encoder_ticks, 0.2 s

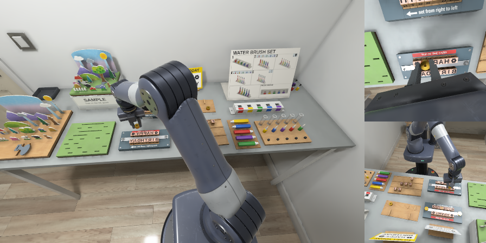R joints -39 48 68 0 64 -152, 480 343 91, 0 0 -100, 19 -98 0, 23. Torso joints 486. Base. Camera 17 149 685, 62 -5 -78, -7 -100 0
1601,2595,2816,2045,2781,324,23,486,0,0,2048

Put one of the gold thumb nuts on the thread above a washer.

1545,2619,2779,2047,2791,251,0,486,0,0,2048
